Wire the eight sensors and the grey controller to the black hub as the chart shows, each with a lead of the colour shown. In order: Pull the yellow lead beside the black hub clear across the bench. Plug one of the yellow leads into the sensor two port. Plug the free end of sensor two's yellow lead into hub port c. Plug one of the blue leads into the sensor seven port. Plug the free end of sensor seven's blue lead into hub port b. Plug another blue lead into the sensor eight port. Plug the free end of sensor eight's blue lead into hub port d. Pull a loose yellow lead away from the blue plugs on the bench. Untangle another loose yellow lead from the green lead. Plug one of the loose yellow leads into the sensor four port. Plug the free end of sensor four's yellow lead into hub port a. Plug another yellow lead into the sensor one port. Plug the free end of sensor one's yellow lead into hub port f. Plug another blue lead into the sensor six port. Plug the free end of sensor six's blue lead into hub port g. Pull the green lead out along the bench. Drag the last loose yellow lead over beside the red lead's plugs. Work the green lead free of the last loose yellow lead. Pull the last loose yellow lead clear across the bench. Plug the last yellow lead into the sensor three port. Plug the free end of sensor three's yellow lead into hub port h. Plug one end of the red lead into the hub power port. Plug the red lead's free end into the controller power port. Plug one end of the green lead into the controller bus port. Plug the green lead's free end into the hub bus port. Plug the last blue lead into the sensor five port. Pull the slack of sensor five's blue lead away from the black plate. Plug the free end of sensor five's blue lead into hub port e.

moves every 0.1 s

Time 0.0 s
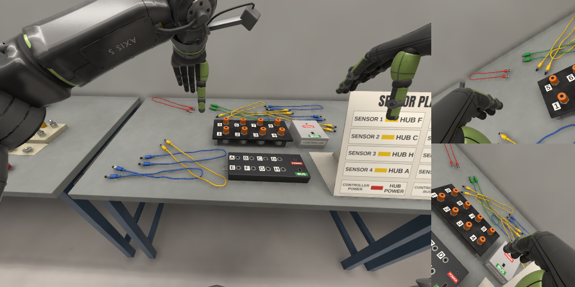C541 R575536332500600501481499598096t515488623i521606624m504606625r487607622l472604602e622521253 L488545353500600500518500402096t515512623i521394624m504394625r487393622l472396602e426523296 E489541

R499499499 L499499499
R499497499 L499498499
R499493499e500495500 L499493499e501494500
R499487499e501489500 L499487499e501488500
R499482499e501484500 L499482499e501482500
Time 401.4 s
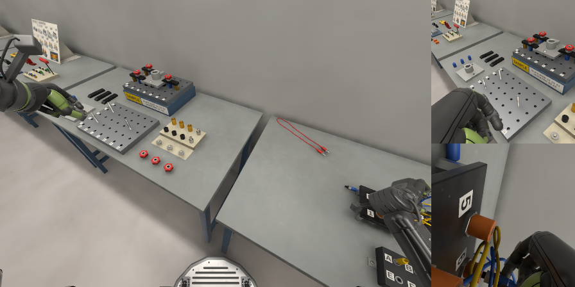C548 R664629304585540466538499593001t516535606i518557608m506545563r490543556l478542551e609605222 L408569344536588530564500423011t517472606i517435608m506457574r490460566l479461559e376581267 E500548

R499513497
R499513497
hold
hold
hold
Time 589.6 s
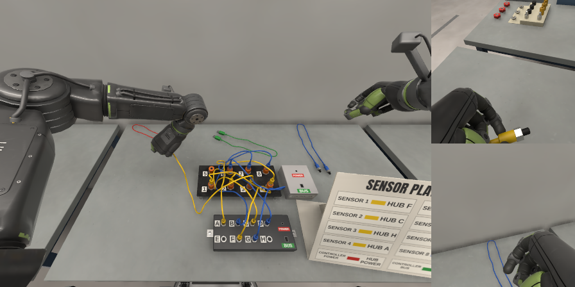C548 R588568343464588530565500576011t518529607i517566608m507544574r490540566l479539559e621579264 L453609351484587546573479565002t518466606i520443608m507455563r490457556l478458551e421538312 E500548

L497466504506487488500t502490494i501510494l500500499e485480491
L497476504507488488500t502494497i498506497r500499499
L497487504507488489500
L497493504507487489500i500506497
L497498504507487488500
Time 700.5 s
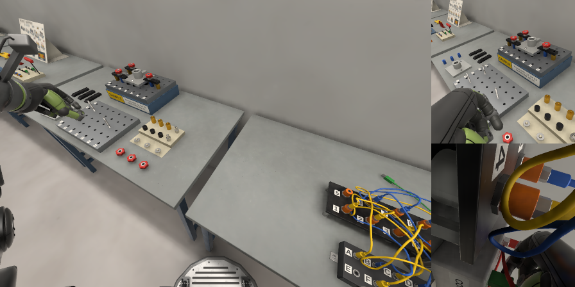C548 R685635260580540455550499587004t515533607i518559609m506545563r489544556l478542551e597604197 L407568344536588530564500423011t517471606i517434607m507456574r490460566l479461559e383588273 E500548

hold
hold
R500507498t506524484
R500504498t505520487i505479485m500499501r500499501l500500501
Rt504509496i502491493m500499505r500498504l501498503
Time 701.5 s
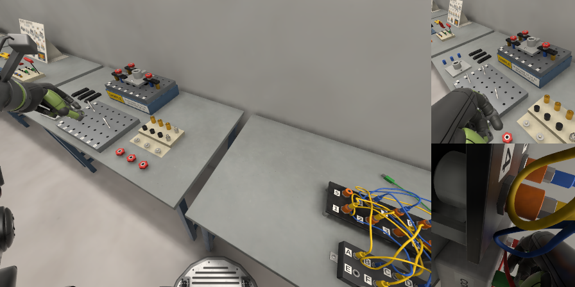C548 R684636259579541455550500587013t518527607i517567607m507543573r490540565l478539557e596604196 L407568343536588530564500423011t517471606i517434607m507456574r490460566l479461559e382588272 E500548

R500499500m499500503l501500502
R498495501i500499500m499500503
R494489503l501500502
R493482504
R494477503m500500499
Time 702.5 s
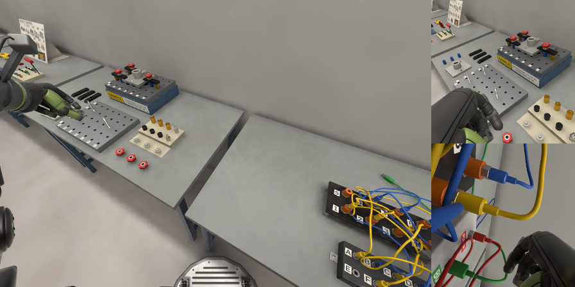C548 R680617262579541455550500587013t517527607i517566607m506543574r490541566l479539560e599598194 L407568343536588530564500423011t517471606i517434607m507456574r490460566l479461559e382588272 E500548

R500475501
R500476501
R500476501
R500481500
R499486501
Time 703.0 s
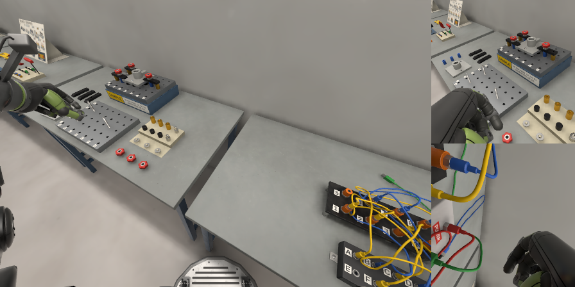C548 R680606262579541454550500587013t517527607i517566607m506543574r490541566l479539560e603594194 L407568343536588530564500423011t517471606i517434607m507456574r490460566l479461559e382588272 E500548

R499492501
hold
hold
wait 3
R501500500
hold
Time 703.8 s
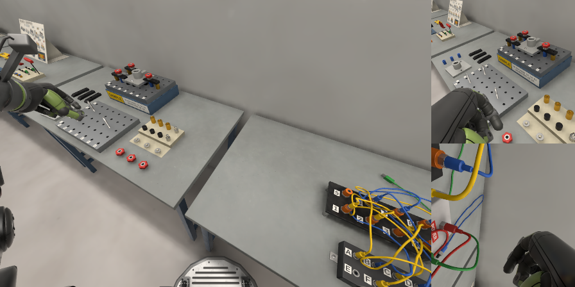C548 R680605262579541454550500587013t517527607i517566607m506543574r490541566l479539560e604594194 L407568343536588530564500423011t517471606i517434607m507456574r490460566l479461559e382588272 E500548

hold
hold
R500496507503500504500t500499500i500501500
R501493514506501508500
R502491518508503512500
R502490521510504514500e519495522
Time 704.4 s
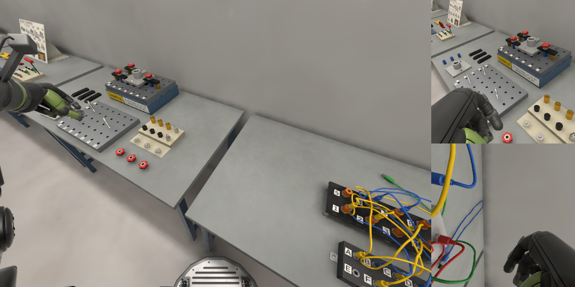C548 R681603267573553456552498585014t517527607i517567608m506543574r490541566l479539560e608594199 L407568344536588530564500423011t517471606i517434607m507456574r490460566l479461559e382588273 E500548

R502491524511503514500
R502492523511503514500
R502494522510503514500
R503496522510503514500
R503500523511503514500
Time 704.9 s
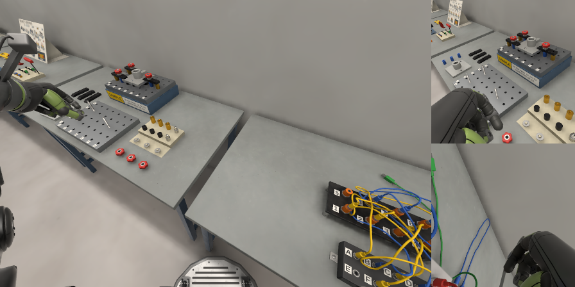C548 R682601281553578466558496581014t517527607i517567608m506543574r490541566l479539560e617591212 L407568343536588530564500423011t517471606i517434607m507456574r490460566l479461559e382588272 E500548

R502502523511503514500
R502504522511503514500
R503505522511503514500
R503506522511503514500
R503506522511504514500
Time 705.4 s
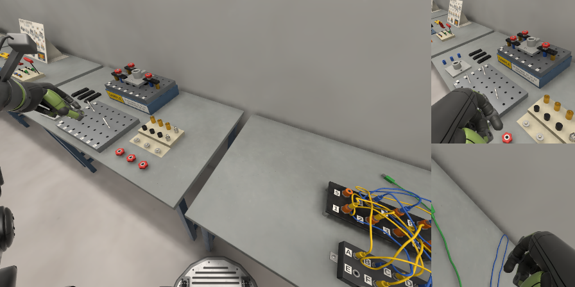C548 R683605294527594481564496577014t517527607i517567608m506543574r490541566l479539560e621589223 L407568343536588530564500423011t517471606i517434607m507456574r490460566l479461559e382588272 E500548

R502507521511504514500e505495515
R502507521511504513500
R503507521512504513500
R503508522512504513500
R502511522512505512500
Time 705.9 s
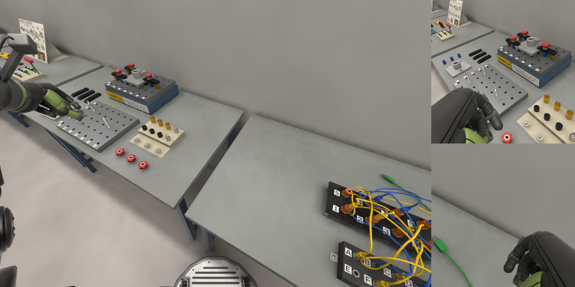C548 R683610307501600501571499571014t517527607i517567608m506543574r490541566l479539560e623587232 L407568343536588530564500423011t517471606i517434607m507456574r490460566l479461559e382588272 E500548

R502514522512507512500
R502517521513508511500
R502519521513508510500
R501523521512509509500
R501525522512510509500
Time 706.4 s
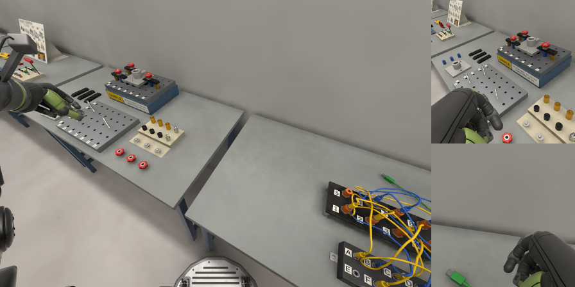C548 R684621320482595525580499559014t517527607i517567608m506543574r490541566l479539560e620592241 L407568343536588530564500423011t517471606i517434607m507456574r490460566l479461559e382588272 E500548

R500532521512509508500
R499536520510508507500
R497534514506505504500
R497525507
R498513501
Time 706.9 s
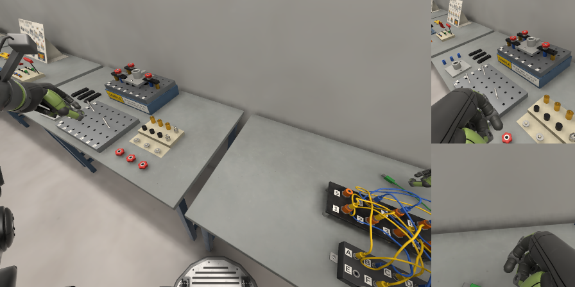C548 R684639329476588541587501550014t517527607i517567608m506543574r490541566l479539560e615598250 L407568343536588530564500423011t517471606i517434607m507456574r490460566l479461559e382588272 E500548

R499503499
hold
hold
hold
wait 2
R499497498
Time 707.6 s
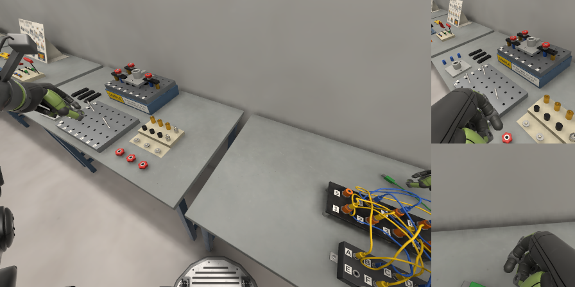C548 R684640330476588541587500550014t517527607i517567608m506543574r490541566l479539560e615598250 L407568343536588530564500423011t517471606i517434607m507456574r490460566l479461559e382588272 E500548

hold
hold
hold
R497506503
R494514507
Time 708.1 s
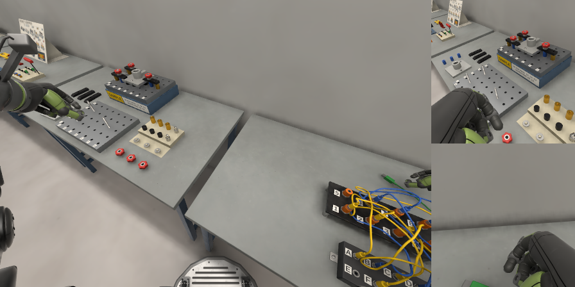C548 R683642331476588541587500550014t517527607i517567608m506543574r490541566l479539560e615598250 L407568343536588530564500423011t517471606i517434607m507456574r490460566l479461559e382588272 E500548

R492519510
R492520510
R493516507
R496509504
hold
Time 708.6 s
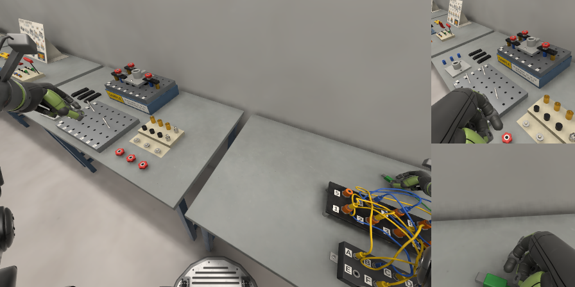C548 R680651335476588541587500550014t517527607i517567608m506543574r490541566l479539560e612600255 L407568343536588530564500423011t517471606i517434607m507456574r490460566l479461559e382588272 E500548

hold
hold
R499500499
R499503499
R500504499500499500500
R500504499
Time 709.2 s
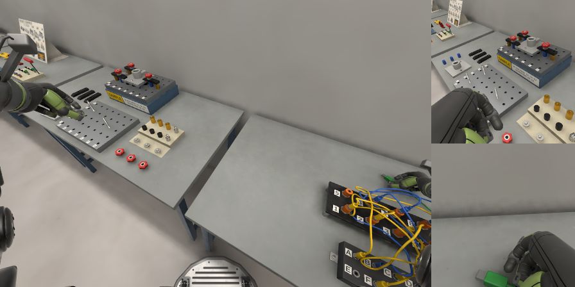C548 R680652335476588540586500551014t517527607i517567608m506543574r490541566l479539560e612600256 L407568343536588530564500423011t517471606i517434607m507456574r490460566l479461559e382588272 E500548

R500503499
R499504499
R499504499
R499504499
R499504499
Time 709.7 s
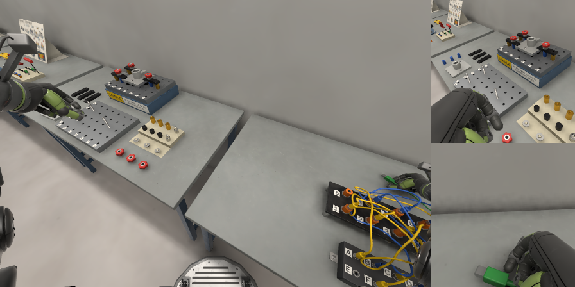C548 R680655335476588540586500551014t517527606i517567608m506543574r490541566l479539560e612600257 L407568343536588530564500423011t517471606i517434607m507456574r490460566l479461559e382588272 E500548

R499498499
hold
R500499500
hold
hold
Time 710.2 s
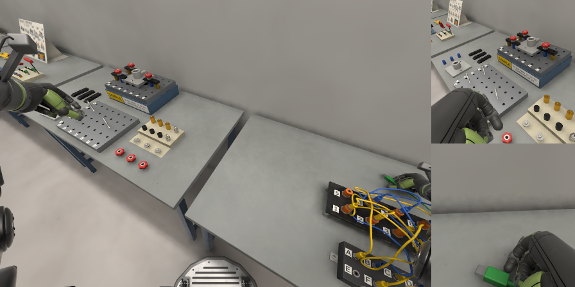C548 R680655335476588540586500551014t517526606i517567607m506543574r490541566l479539560e612600257 L407568343536588530564500423011t517471606i517434607m507456574r490460566l479461559e382588272 E500548

hold
Rt500501500i500499500
Rt500505500i500495500
hold
Ri501495500
Ri501495500
Rt500501500i501495500
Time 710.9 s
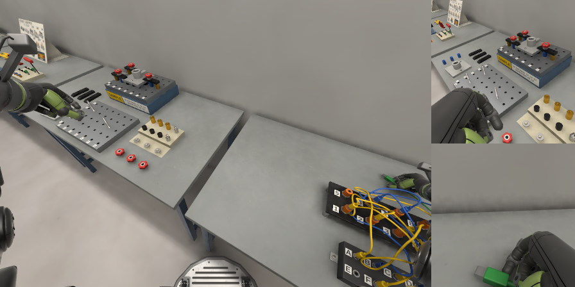C548 R680655335476588540586500551006t518531606i518562608m506543574r490541566l479539560e612600257 L407568343536588530564500423011t517471606i517434607m507456574r490460566l479461559e382588272 E500548

Rt500502500i500495500
Rt500500499i500498499
Rt500503498i500495498m500500498r500500498l500500498
Rt500506497i501493496m501500497r500500497
Rm501500497l501500497
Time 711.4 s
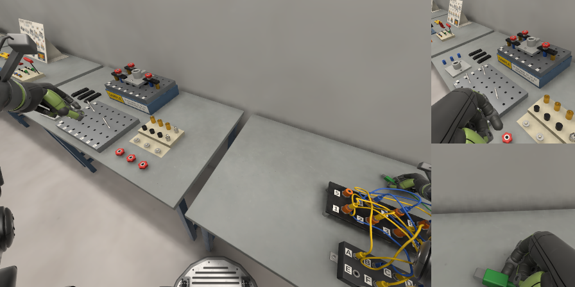C548 R680655335476588540586500551004t518532606i518559608m506543572r490541564l479539558e612600257 L407568343536588530564500423011t517471606i517434607m507456574r490460566l479461559e382588272 E500548

R499500499t500506498m500500497r500500497
Rm500500497r500500497l501501497
Rm500500497
Rm500500497r500500497l500500498
Rm500500497l500500498
Rm500500497r500501497l500500498
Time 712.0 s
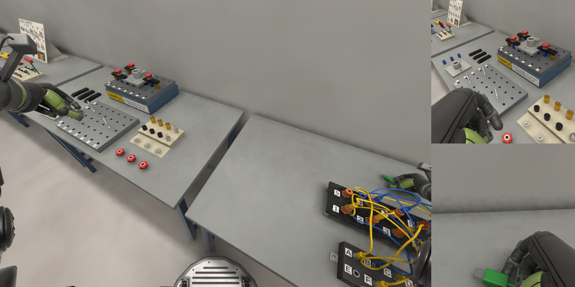C548 R680655335476588540586500551004t518532606i518559608m507543566r490540559l479540554e612600257 L407568343536588530564500423011t517471606i517434607m507456574r490460566l479461559e382588272 E500548

hold
Rm500501498r500501498l500501498
hold
hold
R499485499t501508496i502491496m500501499r500502499l500501500
R499469499t501513494i502487493m500501500
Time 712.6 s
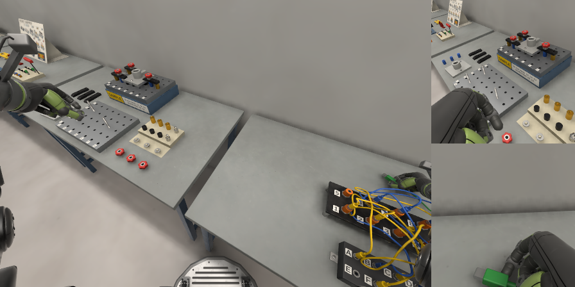C548 R680651335476588540586500551005t518533606i518559608m507545563r490542556l478541551e612600256 L407568343536588530564500423011t517471606i517434607m507456574r490460566l479461559e382588272 E500548

R500455498t501515492i503485491
R499449497500501500500t502516491i504484490
R499446495498503500500m500500499
R499446494497504501500
R499446493497505501500
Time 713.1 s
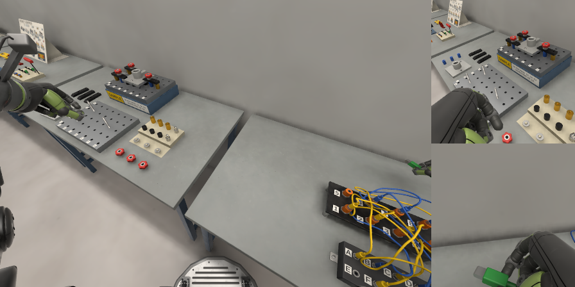C548 R680624333478589539589502546005t518533606i518559608m507545563r490543556l478542551e616596249 L407568343536588530564500423011t517471606i517434607m507456574r490460566l479461559e382588272 E500548

R499447491496507500500
R499447490495508500500
R499448488494509501500
R499459486493512501500
R498472484491514501500
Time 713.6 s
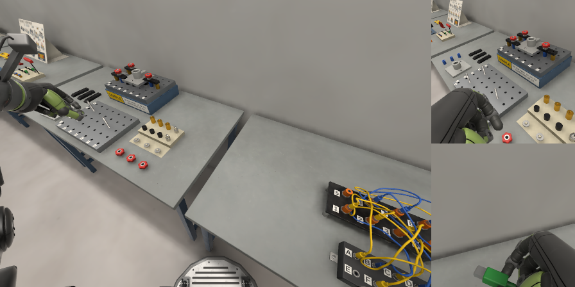C548 R680599327484593533596506527005t519533606i518559608m507545562r490543556l478542551e622586248 L407568343536588530564500423011t517471606i517434607m507456574r490460566l479461559e382588272 E500548

R498485483490515501500
R499493482491515501500
R499498482491515501500
R499499482490515501500t500514493i503485492
R499499483490516501500t500512494i503487493l500500499
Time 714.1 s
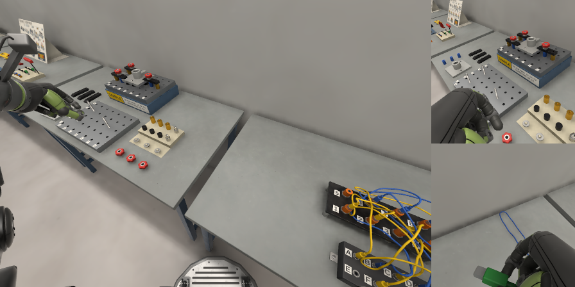C548 R680597317491598519599510497005t518533607i519559609m507545562r490543556l478542551e625581248 L407568343536588530564500423011t517471606i517434607m507456574r490460566l479461559e382588272 E500548

R499499484491515501500t500511494i503488493
R499499486492512501500t500507497i500492495
R499498489494508501500i498492495
R499498494497504500500
hold
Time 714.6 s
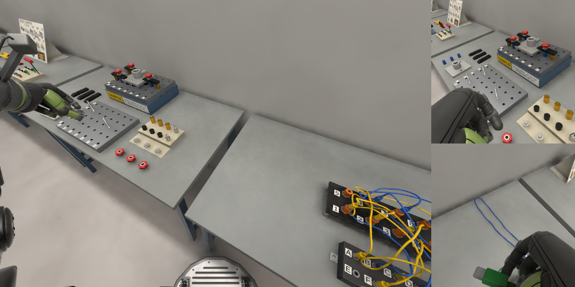C548 R680597312492599511597510479005t517533607i518559609m507545562r490543556l478542550e626578250 L407568343536588530564500423011t517471606i517434607m507456574r490460566l479461559e382588272 E500548

hold
hold
B499503500
B496513500
B493527500
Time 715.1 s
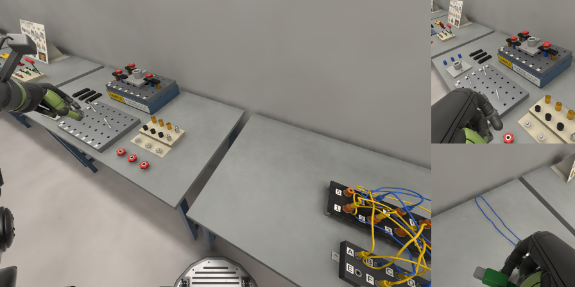C548 R679598312491599510597511479005t517533607i518559609m507545562r490543556l478542550e625578250 L406568343535589530564500423011t517471606i517434607m507456574r490460566l479461559e381588272 E500548

B489540500
B486550500
B485554500
B486552500
B488544500
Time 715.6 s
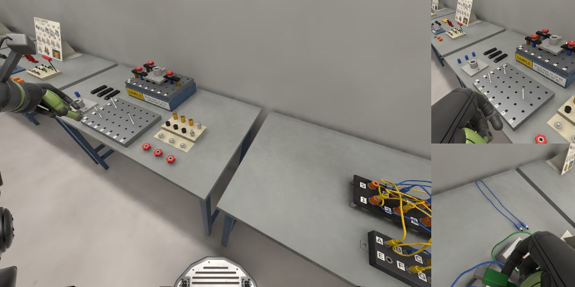C548 R680596312493599511597509479005t517533607i518559609m507545562r490543556l478542550e630578251 L407569343536588530564500423011t517471606i517434607m507456574r490460566l479461559e386588273 E500548

B491533500
B495518500
hold
hold
R503501500
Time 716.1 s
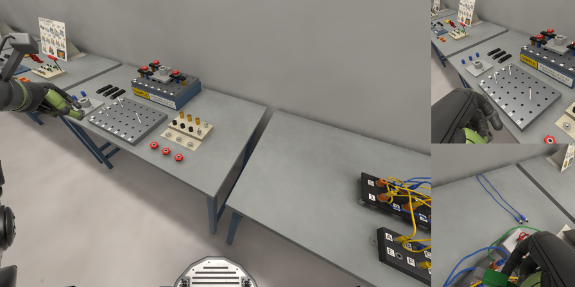C548 R680598312492599511597510479005t517533607i518559609m507545562r490543556l478542550e625578250 L408568343536588530564500423011t517471606i517434607m507456574r490460566l479461559e381588272 E500548

hold
hold
hold
hold
hold
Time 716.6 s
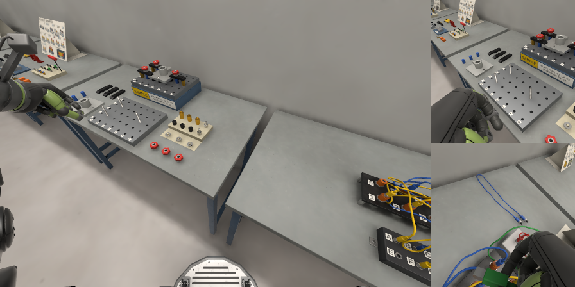C548 R680597312492599511597510479005t517533607i518559609m507545562r490543556l478542550e626578250 L407568343536588530564500423011t517471606i517434607m507456574r490460566l479461559e382588272 E500548

hold
hold
hold
R498495492497497498500
R498491485493493496500
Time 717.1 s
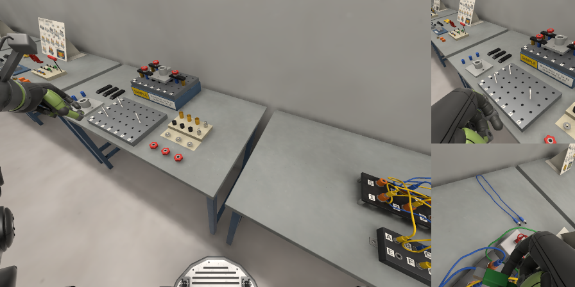C548 R680596310494600507598508482005t517533607i518559609m507545562r490543556l478542550e626578249 L407568343536588530564500423011t517471606i517434607m507456574r490460566l479461559e382588272 E500548

R498489480490490494500
R498488478488488494500
R497489476488488494500
R497491476488488493500
R497494476487488493500
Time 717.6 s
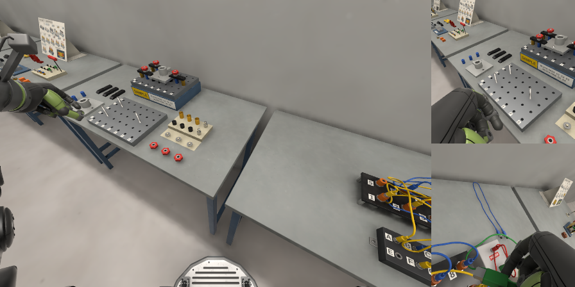C548 R680591297507599485600494504005t517533607i518559609m507545562r490543556l478542550e627578240 L407568343536588530564500423011t517471606i517434607m507456574r490460566l479461559e382588272 E500548

R498496476487488493500t501507497
R498499476487488493500
R497502475488488493500
R497503475488488493500
R497505476487488494500
